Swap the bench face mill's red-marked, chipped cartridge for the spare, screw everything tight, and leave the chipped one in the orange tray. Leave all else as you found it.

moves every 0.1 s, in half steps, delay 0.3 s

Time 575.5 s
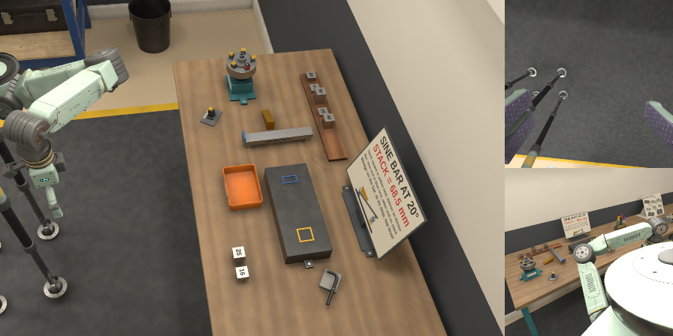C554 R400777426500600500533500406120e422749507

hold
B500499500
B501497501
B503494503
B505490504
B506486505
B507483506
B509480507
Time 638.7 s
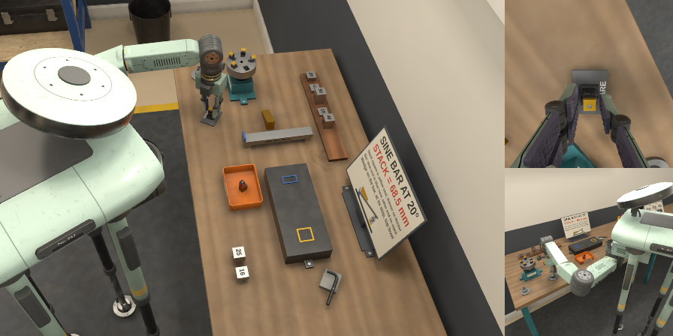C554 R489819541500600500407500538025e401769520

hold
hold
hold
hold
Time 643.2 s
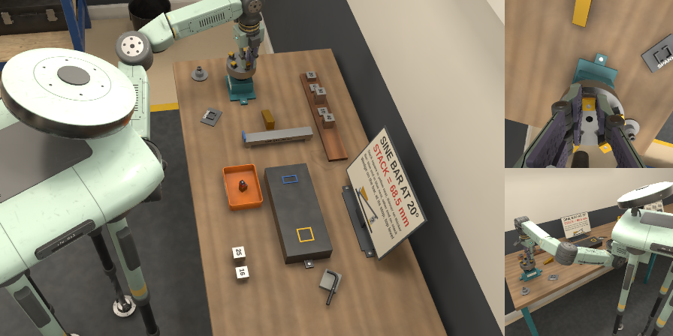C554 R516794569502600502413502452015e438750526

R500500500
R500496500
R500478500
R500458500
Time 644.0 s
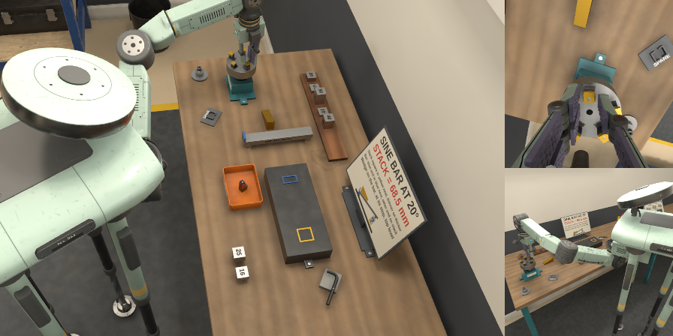C554 R516787569502600502413503452021e439747525

hold
R500500500500500500478
hold
hold
hold
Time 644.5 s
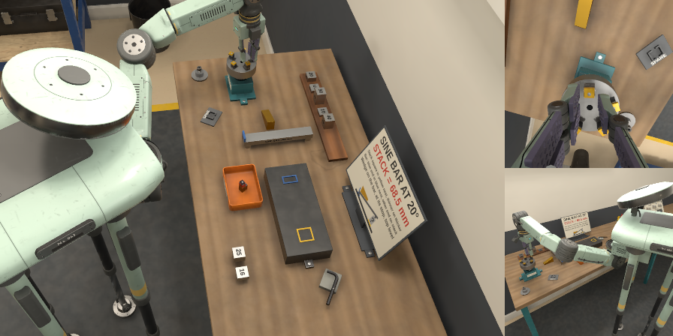C554 R516786569502600502413502452021e440747524

hold
hold
R500506500
R500516500
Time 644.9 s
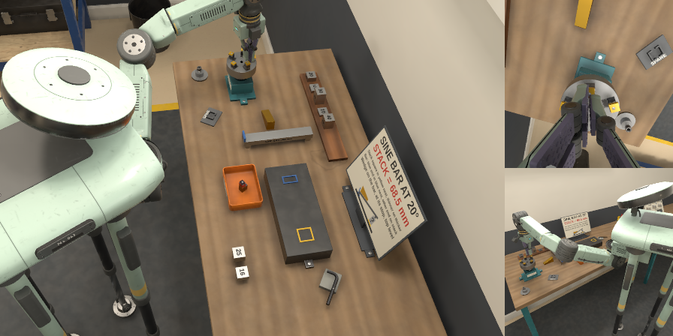C554 R516786569502600502413503452000e440747524

R500522500
R500520500
R500518500
R500516502
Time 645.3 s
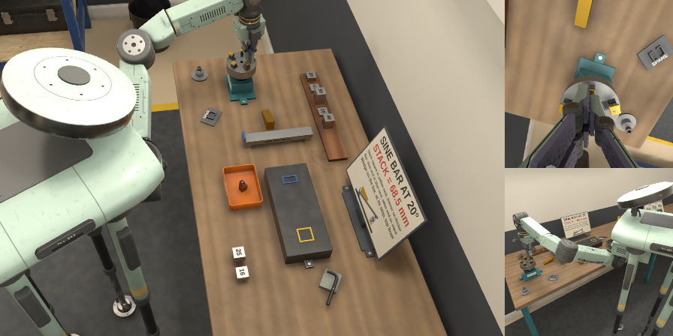C554 R516789569502600502413502452000e439748525

R500520502
R500526502
R500526502
R502522502
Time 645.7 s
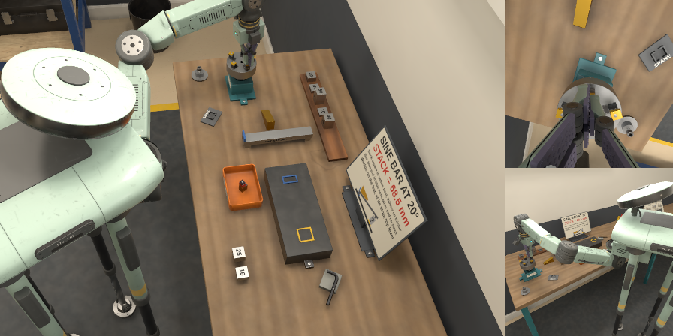C554 R516791569502600502413503452000e438749525

R502526502
R502528502
R502530502
R502530502498500502500
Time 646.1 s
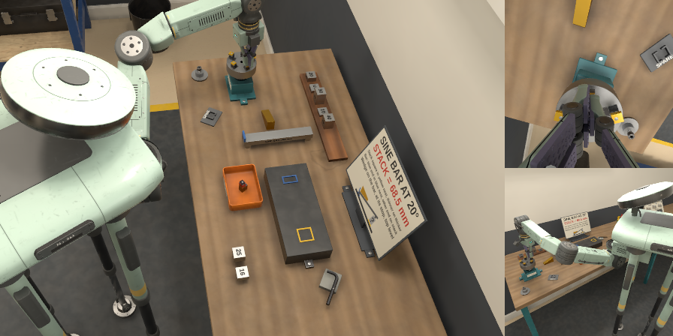C554 R516792569502600503413503452000e438749525

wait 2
R502510502
R497488504498496502540
R477464514500482500540
R449444523500462500540
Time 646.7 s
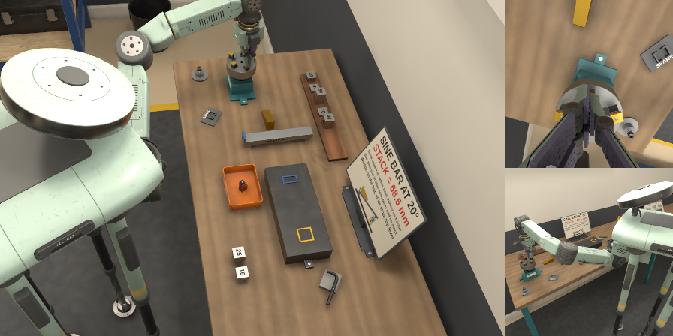C554 R516792569502600502413503452000e438749525

R422452536500442500540
R406478548498428500540
R399494552498422500540e457502492
R397504552498420502540e457518500
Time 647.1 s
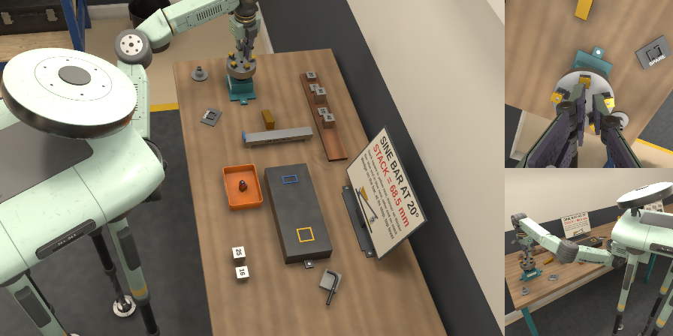C554 R509784573501600502424502435016e435745523

R404528547498426502500e455524502
R415554543498436500500e453526500
R437584531500452500500
R462600519500470502500
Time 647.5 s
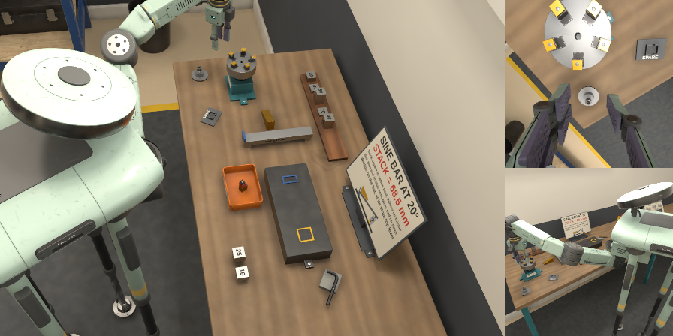C554 R488784584500600501471501404052e425747522

R484588507500486502500
R495564503
R498534500
hold
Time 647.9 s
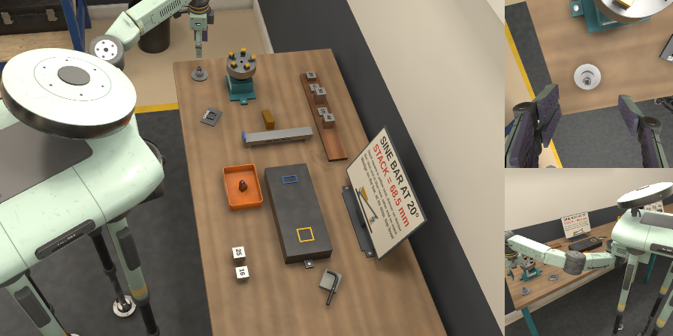C554 R476801590500600500502500400070e417755523

hold
hold
R502532500500500500469
R502562500
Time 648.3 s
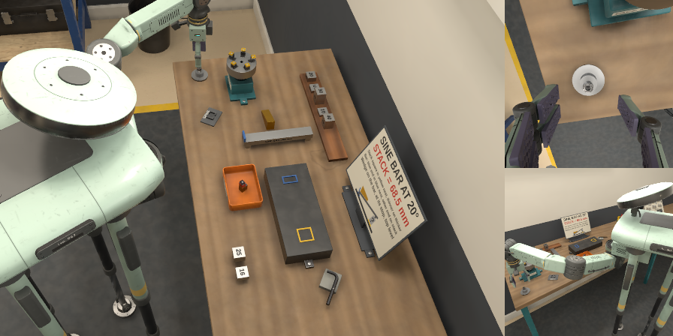C554 R475808590500600500503500400070e416756523

R502570502
R500556502
R500542500
R498534500
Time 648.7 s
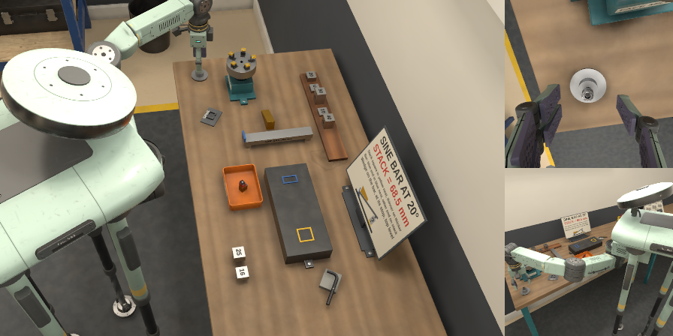C554 R476818590500600500503500400059e415761524

R500518500
hold
hold
R500500500
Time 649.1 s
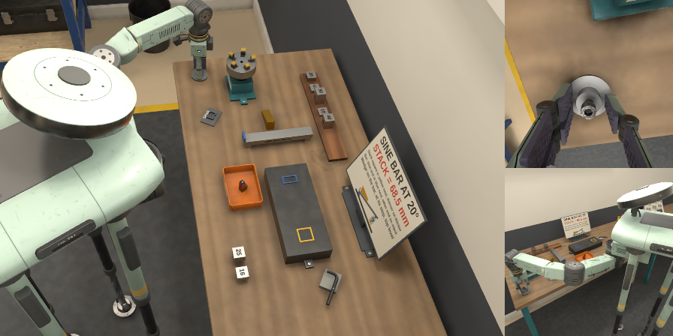C554 R476825590500600500503500400039e414764525

R500500500500500500481
hold
hold
hold
hold
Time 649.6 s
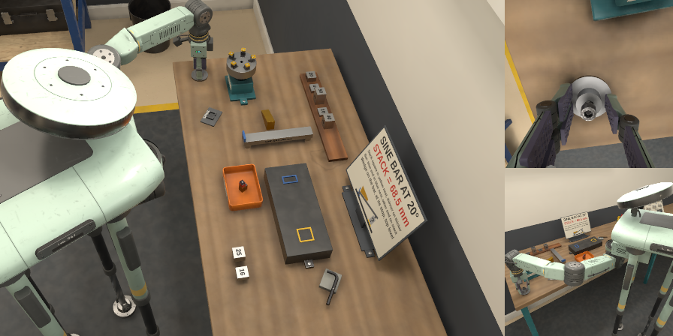C554 R476825590500600500503500400034e414764525

hold
R500496500500500500491
R500470500
R500436500
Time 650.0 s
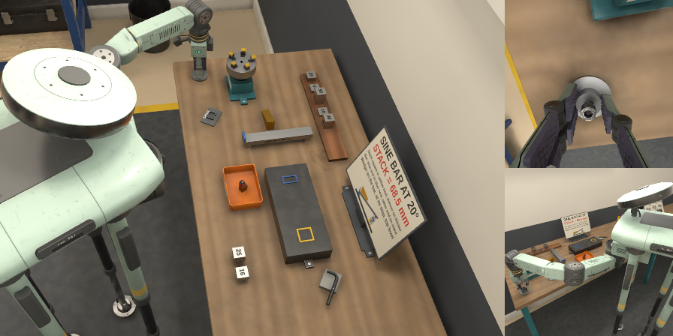C554 R476825590500600500503500400027e414764525

R502404498
R507386497
R515376495500502500500
R522382492500504500500
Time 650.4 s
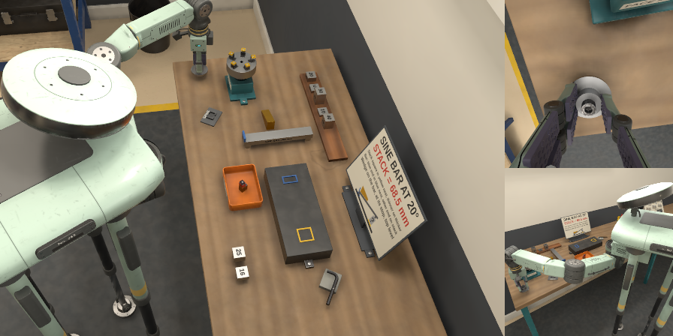C554 R476813590500600500503500400027e415758523

R539390487500506500500
R559400478500506500500
R585436469500510500500
R604472464502512500500
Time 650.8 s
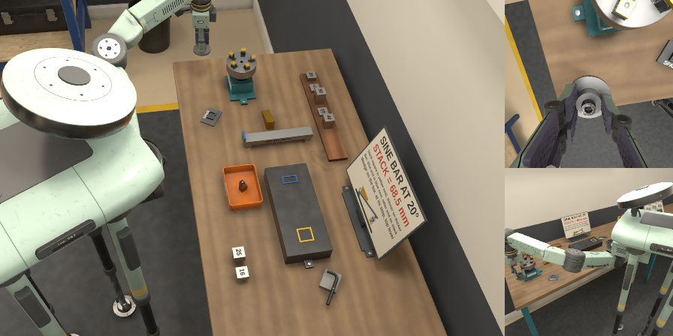C554 R481788588500600500501500400027e424748522

R609504463500512500500
R600518466500512500500
R574530473
R541534485500504498500
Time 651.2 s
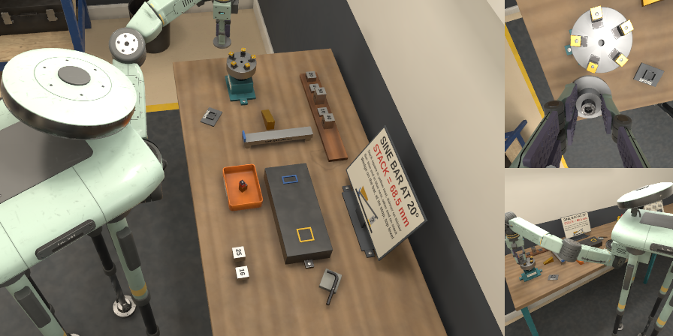C554 R501780581500600500493500400027e437744522

R513524494
R502508498
R500498500500500500500
hold
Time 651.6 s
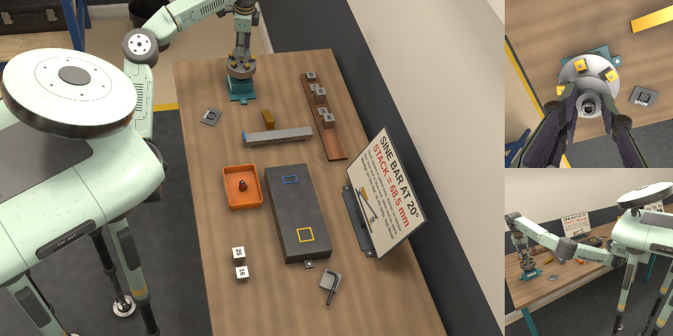C554 R512786577500600500489500401027e442746524

hold
hold
R500502502
R500506502
R500510502
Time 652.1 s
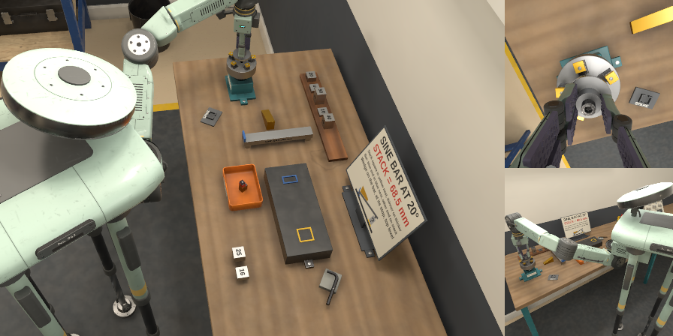C554 R512786577500600500489500401027e442746524

R500510500
R500510500
R500508500
R500508500
